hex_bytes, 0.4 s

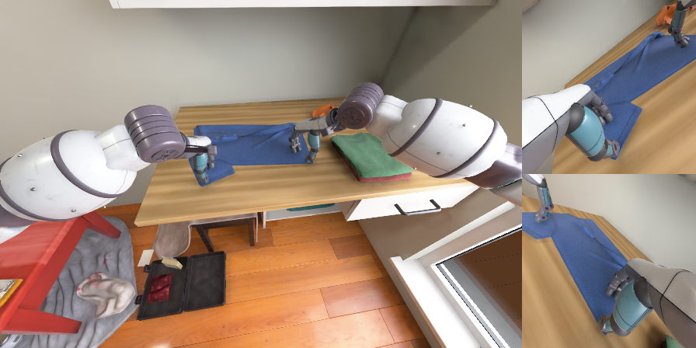R 150 407 498, -3 100 2, -56 -3 83, 44, tips 21 25 153, 30 90 155, 6 91 154. L -178 405 404, -1 100 3, 0 3 -100, 44, tips 21 -26 154, 30 -91 155, 6 -91 155. Base. Head 0 46. Camera 1229, 0 72 69, 100 0 0

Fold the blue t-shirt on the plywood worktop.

7F67FF81B800800800A0480A7F480480080080080080080080080783E8008008009E280C8137FC800800800800800800800800800800800
